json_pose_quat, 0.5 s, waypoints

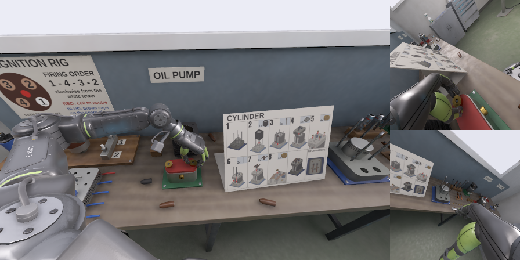R 361 -472 372, 0 0 -100, 100 0 0, 96, tips 15 -12 123, 21 106 124, 4 106 125, -13 107 122, -28 104 102. L 394 201 102, -1 0 -100, -36 93 0, 27, tips 14 -24 125, 24 -66 125, 7 -67 126, -10 -40 66, -22 -39 59. Base. Head 28 42. Camera 93 37 573, 66 35 -67, 47 -89 0
{"right": {"position": [0.361, -0.472, 0.372], "rotation": [0.000, -0.707, -0.707, -0.002], "gripper": 0.096, "thumb": [0.015, -0.012, 0.123], "index": [0.021, 0.106, 0.124], "middle": [0.004, 0.106, 0.125], "ring": [-0.013, 0.107, 0.122], "little": [-0.028, 0.104, 0.102]}, "left": {"position": [0.394, 0.201, 0.102], "rotation": [0.003, 0.182, -0.983, 0.000], "gripper": 0.027, "thumb": [0.014, -0.024, 0.125], "index": [0.024, -0.066, 0.125], "middle": [0.007, -0.067, 0.126], "ring": [-0.010, -0.040, 0.066], "little": [-0.022, -0.039, 0.059]}, "base": [0.000, 0.000, 0.000], "head": [0.484, 0.735]}

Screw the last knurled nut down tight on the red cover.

{"right": {"position": [0.363, -0.471, 0.371], "rotation": [0.001, -0.707, -0.707, 0.000]}, "left": {"position": [0.397, 0.201, 0.102], "rotation": [0.003, 0.181, -0.983, 0.001], "gripper": 0.025, "thumb": [0.015, -0.027, 0.125], "index": [0.024, -0.067, 0.125], "middle": [0.006, -0.067, 0.125], "ring": [-0.010, -0.040, 0.065]}}
